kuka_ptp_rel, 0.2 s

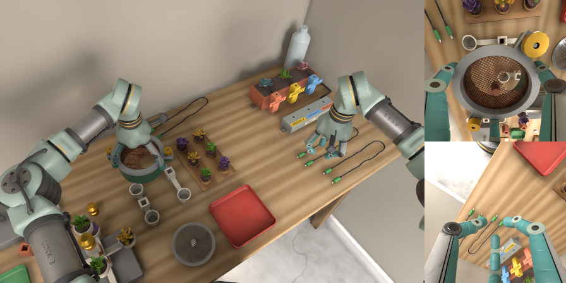R joints 95 26 -88 66 -127 117 137, 616 -193 191, 0 0 -100, 72 69 0, 34, tips 0 -25 147, 21 12 146, -21 12 146. L joints 89 48 -84 81 -131 117 -121, 564 340 155, 0 0 -100, -42 -91 0, 137, tips 0 78 147, 65 -39 147, -65 -39 148. Torso joints 365. Base. Camera 64 106 918, 60 3 -80, 9 -100 3

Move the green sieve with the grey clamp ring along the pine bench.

R: PTP_REL {A1 0.00, A2 -0.04, A3 -0.01, A4 -0.05, A5 0.00, A6 0.00, A7 -0.01}
L: PTP_REL {A1 -0.40, A2 -2.32, A3 0.56, A4 6.10, A5 -0.42, A6 0.77, A7 7.14}
L: GRIP(122.1)
